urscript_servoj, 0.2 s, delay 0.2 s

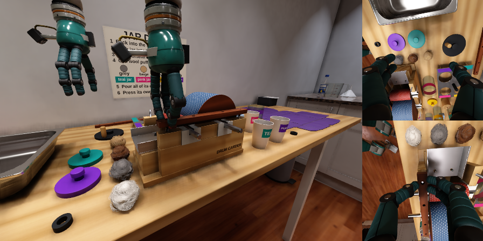R joints 104 21 -73 78 94 -92 42, 449 79 1009, 4 -2 -100, 80 60 3, 13, tips 0 -15 145, 12 15 145, -12 15 146. L joints 100 72 -81 82 -75 92 56, 518 328 1063, -1 -2 -100, 91 42 -1, 110, tips 0 65 145, 12 -63 147, -12 -63 147. Torso joints 481. Base. Head 9 17. Camera 200 14 1081, 94 15 -30, 16 -99 0
servoj([1.8218, 0.3669, -1.2785, 1.3586, 1.6323, -1.6016, 0.7295]) # right
rq_move(229) # right
set_thumb([0.000, -0.015, 0.145]) # right
set_index([0.012, 0.015, 0.145]) # right
set_middle([-0.012, 0.015, 0.146]) # right
servoj([1.7474, 1.2595, -1.4068, 1.4251, -1.3038, 1.6096, 0.9758]) # left
rq_move(32) # left
set_thumb([0.000, 0.065, 0.145]) # left
set_index([0.012, -0.063, 0.147]) # left
set_middle([-0.012, -0.063, 0.147]) # left
set_torso([0.481])
set_base([0.000, 0.000, 0.0000])
set_head([0.1557, 0.3003])

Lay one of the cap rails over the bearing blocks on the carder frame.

servoj([1.8007, 0.3604, -1.2905, 1.3645, 1.6130, -1.5846, 0.7345]) # right
rq_move(255) # right
set_thumb([0.000, 0.020, 0.123]) # right
set_index([0.012, -0.015, 0.129]) # right
set_middle([-0.012, -0.017, 0.127]) # right
rq_move(31) # left
set_index([0.012, -0.062, 0.146]) # left
set_middle([-0.012, -0.062, 0.147]) # left
set_base([0.000, 0.000, -0.0001])
